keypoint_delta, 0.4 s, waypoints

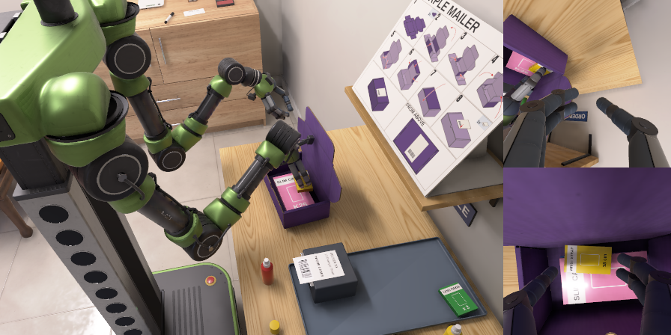R 85 870 890, 30 95 5, 25 -2 -97, 86, tips 0 -52 146, 12 51 147, -12 50 146. L 61 773 1098, 62 70 -36, 50 0 87, 26, tips 0 22 145, 12 -21 147, -12 -21 146. Base. Camera 945, -5 68 73, 100 8 0

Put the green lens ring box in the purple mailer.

R497437448519496477481503517t500511500i500488500m500489500 L500500500t500499500i500500500m500501500 B500500500
